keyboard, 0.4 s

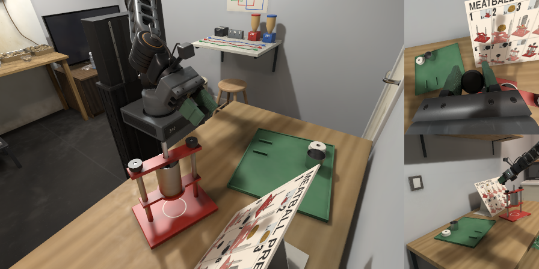R -7 255 441, 66 56 -50, -60 -1 -80, 41. Base. Camera 545, -2 58 81, 100 4 0

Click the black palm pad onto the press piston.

> a54 f2 w29 i1 e5 x10
